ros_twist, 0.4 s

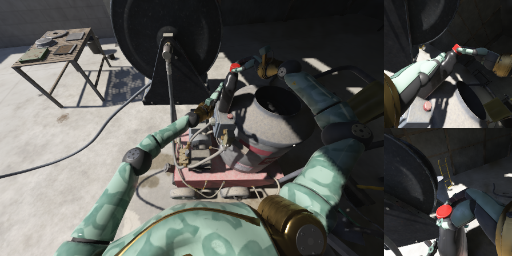R 573 -320 1056, 55 67 -50, 77 -64 0, 33, tips 13 17 104, 18 62 105, 4 63 105. L 474 -277 988, -13 -99 -6, -99 13 8, 25, tips 47 -87 62, 22 -121 81, 4 -129 85. Head -14 54. Camera 129 -24 1341, 56 -14 -82, -25 -97 0

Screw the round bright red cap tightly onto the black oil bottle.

right_twist: {linear: {x: -0.005, y: 0.006, z: -0.003}, angular: {x: 0.00, y: 0.02, z: -0.97}}
right_gripper: {position: 0.018}
right_thumb: {thumb_x: 0.000, thumb_y: 0.000, thumb_z: 0.000}
right_index: {index_x: 0.000, index_y: 0.000, index_z: 0.000}
right_middle: {middle_x: 0.000, middle_y: 0.000, middle_z: 0.000}
left_twist: {linear: {x: -0.005, y: -0.003, z: -0.001}, angular: {x: 0.00, y: 0.00, z: 0.00}}
left_gripper: {position: 0.025}
left_thumb: {thumb_x: 0.000, thumb_y: 0.000, thumb_z: 0.000}
left_index: {index_x: 0.000, index_y: 0.000, index_z: 0.000}
left_middle: {middle_x: 0.000, middle_y: 0.000, middle_z: 0.000}
head: {pan: 0.00, tilt: 0.00}
